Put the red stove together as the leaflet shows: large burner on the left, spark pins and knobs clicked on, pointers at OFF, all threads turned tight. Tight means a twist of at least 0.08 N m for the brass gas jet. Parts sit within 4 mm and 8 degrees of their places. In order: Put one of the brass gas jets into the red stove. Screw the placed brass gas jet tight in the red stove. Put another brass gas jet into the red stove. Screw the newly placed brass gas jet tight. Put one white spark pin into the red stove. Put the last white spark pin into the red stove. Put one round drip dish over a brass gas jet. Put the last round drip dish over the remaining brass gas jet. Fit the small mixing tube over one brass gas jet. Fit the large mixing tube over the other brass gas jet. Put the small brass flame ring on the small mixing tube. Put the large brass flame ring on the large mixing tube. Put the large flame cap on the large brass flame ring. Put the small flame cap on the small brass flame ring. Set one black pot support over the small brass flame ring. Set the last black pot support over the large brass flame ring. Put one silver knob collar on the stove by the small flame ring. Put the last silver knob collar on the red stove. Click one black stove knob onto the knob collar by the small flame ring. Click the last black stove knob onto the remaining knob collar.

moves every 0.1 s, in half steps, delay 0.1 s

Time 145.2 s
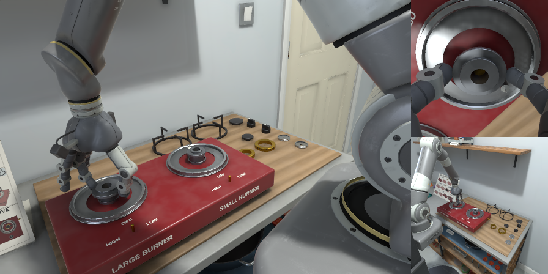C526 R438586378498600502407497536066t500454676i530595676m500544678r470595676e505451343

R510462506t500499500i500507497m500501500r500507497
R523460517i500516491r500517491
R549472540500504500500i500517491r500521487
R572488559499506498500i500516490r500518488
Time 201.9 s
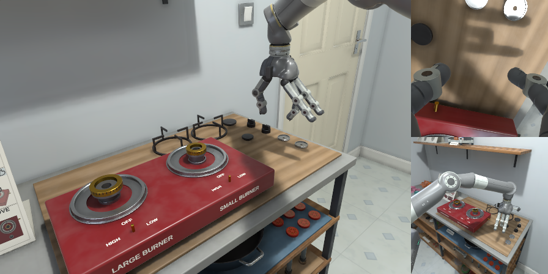C526 R552579457500600500576500435071t500452676i530625657m500546678r470624657e563489361

R448500486500492500500 B500500482
R448500485500492500500 B500500482
R452500486500492500500 B500500483
R453500487500492500500 B500500484
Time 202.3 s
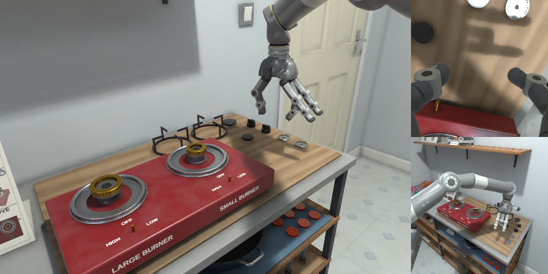C526 R551579457500600500576500435071t500452676i530625657m500546678r470624657e563489361

R455500488500494500500 B500500484
R457500487500494500500 B500500484
R459500488500494500500 B500500485
R461500488500494500500 B500500487
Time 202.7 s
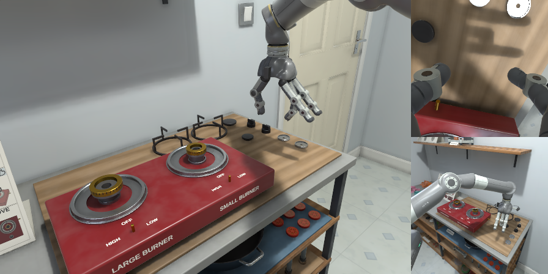C526 R551579457500600500577500436071t500452676i530625657m500546678r470624657e563489361

R461500489500494500500 B500500487
R462500491500494500500 B500500488
R466498492500494502500 B500500488
R466498490500494502500 B500500489
